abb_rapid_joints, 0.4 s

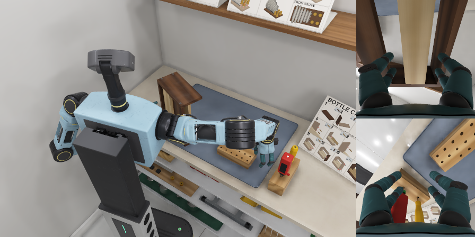R joints 31 126 -67 117 -70 50 140, 254 -538 169, 4 1 -100, 87 50 4, 54, tips 19 -35 131, 19 35 131, -19 36 131, -19 -35 131. L joints -30 27 -29 127 30 2 -114, 383 26 176, 79 -61 0, 61 79 0, 86, tips 19 51 131, 19 -51 131, -19 -51 131, -19 51 131. Torso joints 814. Base. Camera -637 -592 1291, 63 32 -71, 38 -92 -8
T_ROB_R: MoveAbsJ [31.2,126.3,-67.1,116.6,-69.9,49.7,140.2], vmax, fine, tool0;
T_ROB_R: g_MoveTo 54.1;
T_ROB_R: Set_thumb [18.7,-35.1,130.8];
T_ROB_R: Set_index [18.6,35.2,131.1];
T_ROB_R: Set_middle [-18.6,35.5,131.2];
T_ROB_R: Set_ring [-18.6,-35.2,131.0];
T_ROB_L: MoveAbsJ [-29.6,26.6,-29.1,127.2,30.0,1.7,-114.1], vmax, fine, tool0;
T_ROB_L: g_MoveTo 86.3;
T_ROB_L: Set_thumb [18.5,51.3,131.0];
T_ROB_L: Set_index [18.6,-51.2,131.1];
T_ROB_L: Set_middle [-18.6,-51.1,131.4];
T_ROB_L: Set_ring [-18.6,51.5,131.1];
Set_torso [814.4];
Set_base [0.0,0.0,0.0];

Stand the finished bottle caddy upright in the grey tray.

T_ROB_R: MoveAbsJ [31.7,127.3,-66.6,117.1,-69.2,50.7,139.9], vmax, fine, tool0;
T_ROB_R: g_MoveTo 54.0;
T_ROB_R: Set_thumb [19.1,-35.0,130.9];
T_ROB_R: Set_index [18.6,35.6,131.5];
T_ROB_R: Set_middle [-18.6,35.6,131.3];
T_ROB_R: Set_ring [-18.6,-35.1,131.1];
T_ROB_L: MoveAbsJ [-30.2,26.1,-28.4,128.7,31.8,0.2,-116.2], vmax, fine, tool0;
T_ROB_L: Set_index [18.6,-50.9,131.2];
T_ROB_L: Set_middle [-18.6,-50.8,131.4];
T_ROB_L: Set_ring [-18.6,51.1,131.2];
Set_torso [783.9];
